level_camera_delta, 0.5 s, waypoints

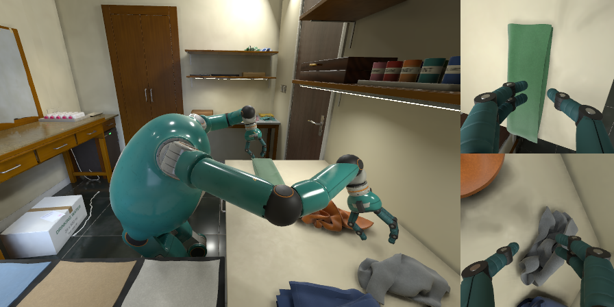R 459 461 511, 40 87 -30, 66 -49 -57, 58, tips 0 -38 145, 12 37 147, -12 37 147. L 154 408 1058, 26 96 -6, -96 25 -8, 31, tips 0 25 145, 12 -23 146, -12 -23 146. Base. Camera 1347, 0 36 93, 100 -1 0

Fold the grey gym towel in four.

R463489461524514518502t500499500i500501500m500501500 L500500500500500500501t500500500i500500500m500500500 B500500500
